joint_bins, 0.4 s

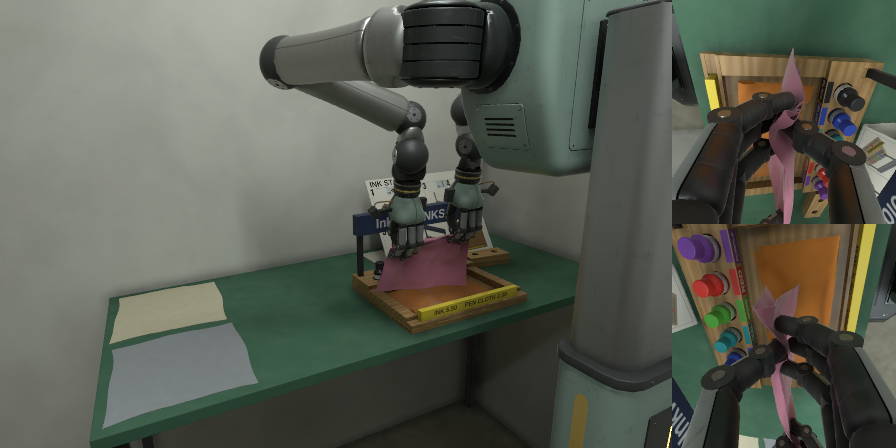R joints 97 14 -118 129 -69 -19 22, 359 -61 171, 16 0 -99, -99 0 -16, 0, tips 0 -6 143, 23 1 144, 0 10 147, -23 -1 144. L joints 95 24 -119 133 -68 -24 14, 358 110 159, 17 -1 -99, 99 -1 17, 0, tips 0 6 143, 23 1 144, 0 -11 148, -23 0 144. Torso joints 853. Base. Camera -446 637 490, 88 -40 -26, -42 -91 -3

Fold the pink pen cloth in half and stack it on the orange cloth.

129 143 124 124 133 126 108 0 128 128 128 128 128 128 128 128 128 128 128 128 127 119 132 114 128 132 125 0 128 128 128 128 128 128 128 128 128 128 128 128 128 128 128 128
